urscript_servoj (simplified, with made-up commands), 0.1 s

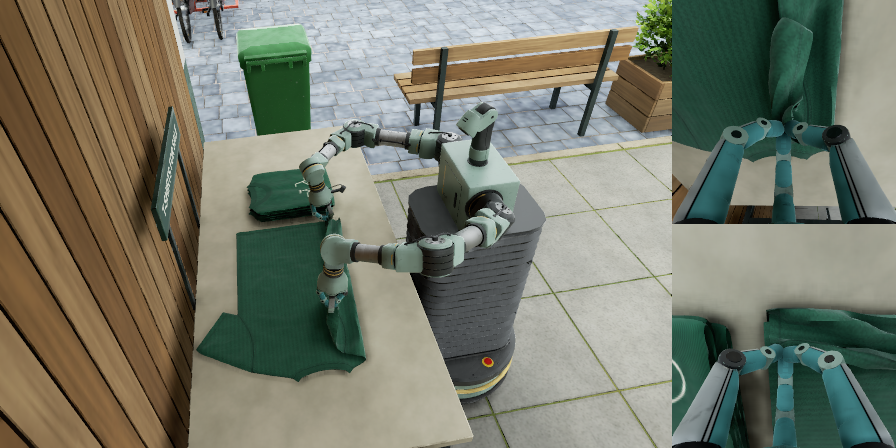R joints 92 32 -93 83 -118 116 135, 524 -185 851, -19 0 -98, 52 85 -10, 0, tips 0 -9 144, 4 3 142, -5 5 143. L joints 115 41 -122 81 -98 89 -153, 585 312 913, 9 0 -100, -94 -34 -8, 1, tips 0 9 144, 7 -5 144, -7 -5 143. Torso joints 257. Base. Camera 694 1316 2117, -10 -75 -65, -99 17 -4
right: servoj([1.6094, 0.5597, -1.6227, 1.4572, -2.0677, 2.0304, 2.3546])
right: rq_move(255)
right: set_thumb([0.000, -0.009, 0.144])
right: set_index([0.004, 0.003, 0.142])
right: set_middle([-0.005, 0.005, 0.143])
left: servoj([2.0106, 0.7104, -2.1275, 1.4102, -1.7104, 1.5572, -2.6678])
left: rq_move(253)
left: set_thumb([0.000, 0.009, 0.144])
left: set_index([0.007, -0.005, 0.144])
left: set_middle([-0.007, -0.005, 0.143])
set_torso([0.257])
set_base([0.000, 0.000, 0.0000])

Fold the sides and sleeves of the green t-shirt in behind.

right: servoj([1.6026, 0.5176, -1.6488, 1.3464, -2.0464, 2.0476, 2.2749])
right: rq_move(218)
right: set_thumb([0.000, 0.012, 0.130])
right: set_index([-0.019, -0.011, 0.122])
right: set_middle([0.019, -0.011, 0.122])
left: servoj([1.9290, 0.6869, -2.1033, 1.3430, -1.7292, 1.4628, -2.6309])
left: rq_move(219)
left: set_thumb([0.000, -0.011, 0.130])
left: set_index([-0.018, 0.010, 0.122])
left: set_middle([0.018, 0.010, 0.122])
set_base([0.000, 0.000, -0.0001])
